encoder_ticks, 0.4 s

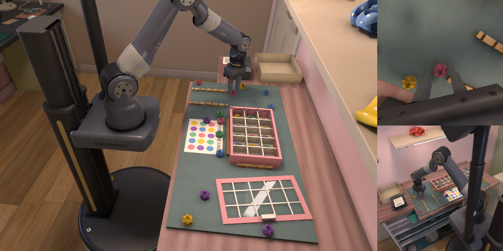R joints -32 47 77 0 55 78, 490 270 43, 0 0 -100, -71 -70 0, 37. Torso joints 500. Base. Camera 391 -794 734, -8 75 -66, 99 10 0
1683,2587,2928,2047,2677,2931,37,500,0,0,2048

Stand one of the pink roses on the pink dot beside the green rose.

1683,2598,2931,2047,2663,2931,37,500,0,0,2048
